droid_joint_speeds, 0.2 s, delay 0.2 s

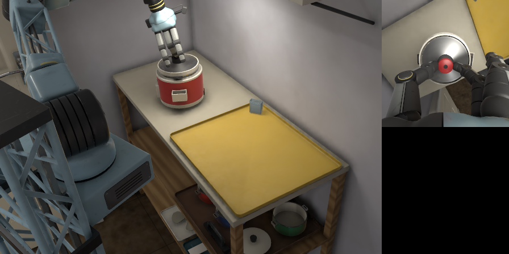R joints -72 71 -76 85 58 67 134, 751 350 235, 18 -21 -96, -76 -65 0, 29, tips 0 -27 175, 30 100 175, 0 25 177, -30 94 176. Torso joints 584. Camera -299 -736 949, 57 57 -59, 66 -75 -8

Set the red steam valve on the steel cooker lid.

[0.00, 0.01, 0.01, 0.01, 0.01, -0.02, -0.01, 0.91, 0.000, 0.000, 0.000, 0.000, 0.000, 0.000, 0.000, 0.000, 0.000, 0.000, 0.000, 0.000, 0.000]
